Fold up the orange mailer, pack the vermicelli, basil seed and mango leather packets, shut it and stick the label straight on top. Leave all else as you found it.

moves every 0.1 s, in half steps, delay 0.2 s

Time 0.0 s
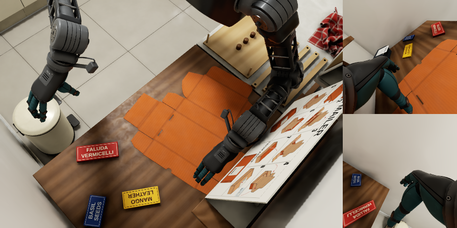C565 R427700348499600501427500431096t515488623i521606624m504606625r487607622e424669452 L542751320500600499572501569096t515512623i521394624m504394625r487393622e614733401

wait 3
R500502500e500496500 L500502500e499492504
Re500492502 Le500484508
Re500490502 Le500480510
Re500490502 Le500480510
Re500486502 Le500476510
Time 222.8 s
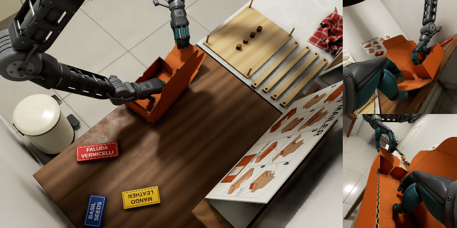C565 R498769397532594510583467545039t515520624i521574625m504574626r487575622e412662361 L518754448508580440490560579047t515485625i521423626m504423625r488423622e584675500

L472452453508538500500
Rt503489501 L466456445508538500500t500497500e554496478
L460462436508540500500t501497500
L457472426508540500500
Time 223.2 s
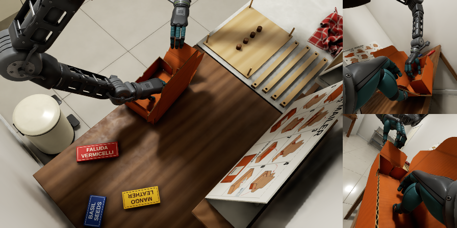C565 R498769397532594510583467545040t515520624i521574625m504574626r487575622e412662361 L510743437490583446516555582046t514484625i521423626m504423625r488423622e597673498

L452484423510536498500t501497499
L450502420512532497500
L457510434512524497500
Rt502489500 L479508464
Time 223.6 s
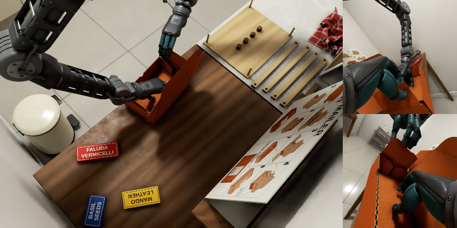C565 R498769397532594510583467545040t515520624i521574625m504574626r487575622e412662361 L501740424481587455535549580044t515483624i521423626m504423625r488423622e599676492

L493502489t500496500
hold
Lt500495500
hold
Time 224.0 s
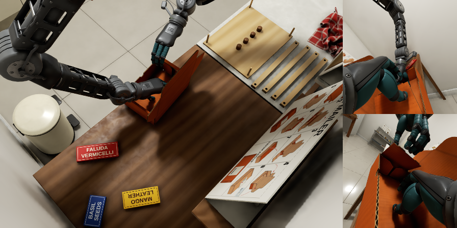C565 R498769397532594510583467545041t515519624i521574625m504574626r487575622e412662361 L498741419479589458540546579046t515485624i521423626m504423625r488423622e598677490

Rt502490502
L501484496500498500500
L503446487503496497500t501495500
L513428495503494497500t501498500i500497500m500498500r500497500
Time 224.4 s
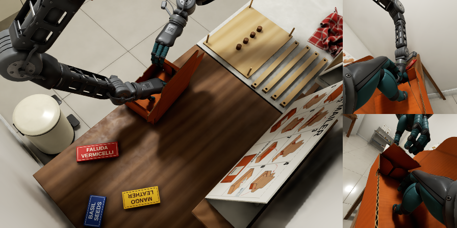C565 R498769397532594510583467545040t515519624i521574625m504574626r487575622e412662361 L498738419480589459539546580045t515483624i521423626m504423625r488423622e598677490

L533446519501498496500t501500500
L554478544499500494500t500502500m500498500e553460522
L569500563496504493500t500504500e565452521
L575510572496504493500e567444521
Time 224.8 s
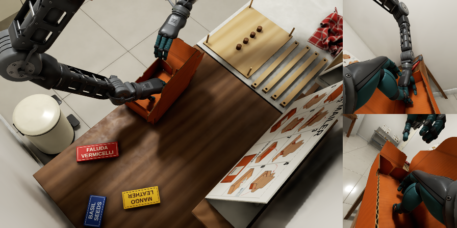C565 R498769397532594510583467545040t515520624i521574625m504574626r487575622e412662361 L506729423483590459540544580046t515482624i521421626m504421625r488420622e604672495

Rt503488501 L576514576496506493500
L576514574494506493500
L576516574494506493500
L576514574496506493500
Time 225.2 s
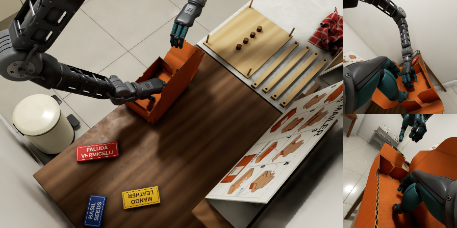C565 R498769397532594510583467545040t515520625i521574625m504574626r487575622e412662361 L521732438486589456546545577049t515485624i521421626m504421625r488420622e617660499

Rt502488501 L573514573496504493500
L563528563496504493500
L543550541497504495500
L521574518
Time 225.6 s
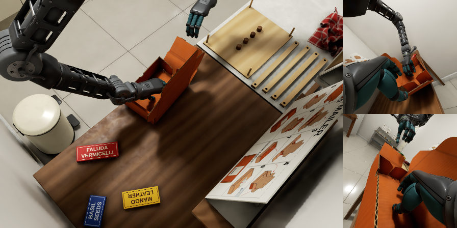C565 R498769397532594510583467545040t515519625i521574625m504574626r487575622e412661361 L534735451488588455550545574049t515485624i521421626m504421625r488420622e625649501

L504592501
Rt502489500 L497582497
L497546497
hold
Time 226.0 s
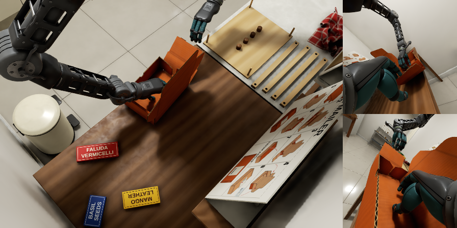C565 R498769397532594510583467545040t515520624i521574625m504574626r487575622e412662361 L536753452489588454551545573049t515485624i521421626m504421625r488420622e621657497

hold
Rt502489501 L500500502
L493496489500504498500
Rt502490501 L479484464500510498500
